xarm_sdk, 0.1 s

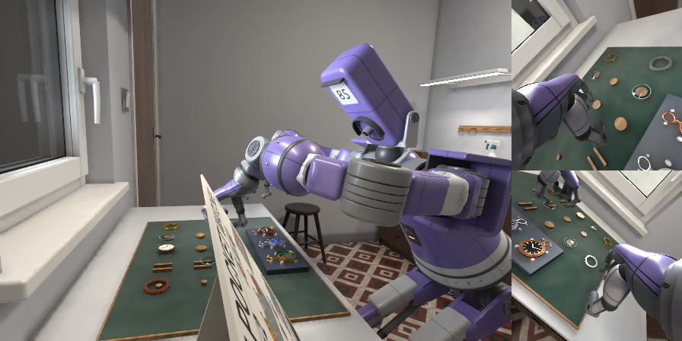R 462 -240 861, 0 0 -100, 98 18 0, 29, tips 16 17 107, 16 77 108, 6 43 74, -10 40 66. L 591 -14 850, -1 0 -100, -89 45 1, 29, tips 16 -17 107, 16 -77 107, 6 -44 74, -10 -40 66. Base. Camera 675 716 1114, -21 -96 -15, -98 21 3
right.set_servo_cartesian([461.7, -240.3, 861.3, 179.9, 0.0, 100.2])
right.set_gripper_position(254)
right.move_thumb(16.4, 16.6, 107.0)
right.move_index(16.1, 77.0, 107.5)
right.move_middle(6.3, 43.5, 74.3)
right.move_ring(-9.9, 39.8, 65.5)
left.set_servo_cartesian([591.2, -13.7, 849.8, 179.6, -0.1, -116.6])
left.set_gripper_position(255)
left.move_thumb(15.6, -16.5, 106.7)
left.move_index(16.0, -77.0, 107.4)
left.move_middle(6.3, -43.5, 74.3)
left.move_ring(-9.8, -40.4, 66.1)
base.move(0.0, 0.0, 0.0)

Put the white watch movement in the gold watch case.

right.set_servo_cartesian([461.7, -240.4, 861.1, 179.9, 0.0, 100.2])
right.move_thumb(16.3, 17.0, 107.0)
right.move_index(16.1, 77.1, 107.5)
right.move_middle(6.3, 43.5, 74.4)
right.move_ring(-9.9, 39.8, 65.6)
left.set_servo_cartesian([639.5, -19.1, 847.4, 180.0, 0.1, -107.0])
left.move_thumb(15.5, -16.1, 106.4)
left.move_index(15.7, -77.1, 107.4)
left.move_middle(6.3, -43.5, 74.4)
left.move_ring(-9.8, -40.4, 66.2)
base.move(0.0, -0.1, 0.0)
